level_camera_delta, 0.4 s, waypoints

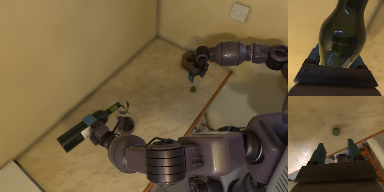R 291 942 840, 0 100 0, 89 0 47, 62. L -246 810 459, -76 0 65, -4 100 -5, 72. Camera 1063, -1 80 60, 100 1 0

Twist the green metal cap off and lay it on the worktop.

R501500500 L501498499499500501490
